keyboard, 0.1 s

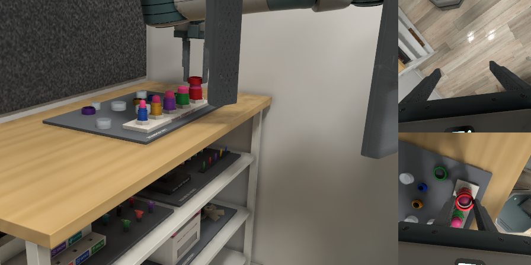R -2 248 1328, 0 100 0, 96 0 -29, 47. L 65 74 298, 0 100 0, 62 0 -79, 128. Base. Camera 341, 1 30 95, 100 -3 0

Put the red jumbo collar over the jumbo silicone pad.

R> f2 x10
